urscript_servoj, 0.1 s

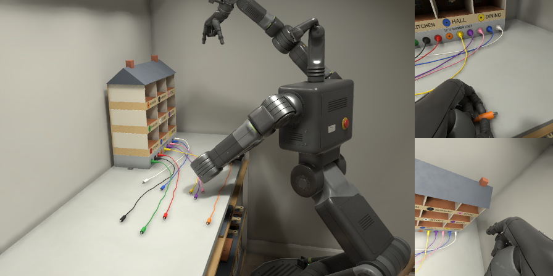R joints 142 -16 -82 26 90 -102 42, 497 84 547, -1 0 -100, 100 0 -1, 72, tips 15 -12 123, 15 106 124, 6 44 74, -10 40 66, -21 39 60. L joints 45 33 -79 130 -1 -95 125, 393 45 -4, 28 -45 -85, -84 -53 0, 0, tips 18 -36 106, 19 -56 108, 6 -43 71, -10 -40 63, -21 -39 57. Torso joints 249. Base. Camera -668 1220 602, 69 -66 -30, -69 -73 -1
servoj([2.4755, -0.2722, -1.4274, 0.4494, 1.5643, -1.7739, 0.7318]) # right
rq_move(64) # right
set_thumb([0.015, -0.012, 0.123]) # right
set_index([0.015, 0.106, 0.124]) # right
set_middle([0.006, 0.044, 0.074]) # right
set_ring([-0.010, 0.040, 0.066]) # right
set_little([-0.021, 0.039, 0.060]) # right
servoj([0.7795, 0.5732, -1.3816, 2.2688, -0.0156, -1.6502, 2.1799]) # left
rq_move(255) # left
set_thumb([0.018, -0.036, 0.106]) # left
set_index([0.019, -0.056, 0.108]) # left
set_middle([0.006, -0.043, 0.071]) # left
set_ring([-0.010, -0.040, 0.063]) # left
set_little([-0.021, -0.039, 0.057]) # left
set_torso([0.249])
set_base([0.000, 0.000, 0.0000])

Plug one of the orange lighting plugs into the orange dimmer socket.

set_middle([0.006, 0.044, 0.075]) # right
servoj([0.8022, 0.5638, -1.3483, 2.3047, 0.0262, -1.6995, 2.1562]) # left
set_thumb([0.022, -0.061, 0.088]) # left
set_index([0.025, -0.032, 0.088]) # left
set_middle([0.006, -0.043, 0.069]) # left
set_ring([-0.010, -0.040, 0.060]) # left
set_little([-0.020, -0.040, 0.055]) # left
set_base([0.000, 0.000, 0.0001])
